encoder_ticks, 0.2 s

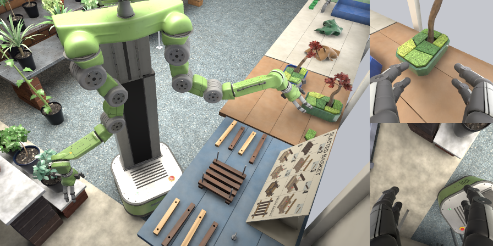R joints 81 -29 29 77 153 92 -78, 120 -439 544, 0 0 -100, -86 51 0, 126, tips 18 -74 147, 18 74 147, -18 74 147, -18 -74 147. L joints 61 8 46 61 16 -74 115, 395 792 917, 33 72 -61, 91 -42 -1, 91, tips 18 54 147, 18 -54 147, -18 -53 147, -18 53 147. Torso joints 626. Base. Camera 1016 -262 1854, -60 33 -73, 46 89 2
2967,1719,2375,2929,3785,3096,1162,126,18,-74,147,18,74,147,-18,74,147,-18,-74,147,2738,2144,2568,2739,2233,1207,3352,91,18,54,147,18,-54,147,-18,-53,147,-18,53,147,626,0,0,2048

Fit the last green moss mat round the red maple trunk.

2967,1719,2375,2929,3785,3096,1162,126,18,-74,147,18,74,147,-18,74,147,-18,-74,147,2716,2161,2547,2717,2347,1242,3198,92,18,54,147,18,-53,147,-18,-54,147,-18,54,147,626,0,0,2048
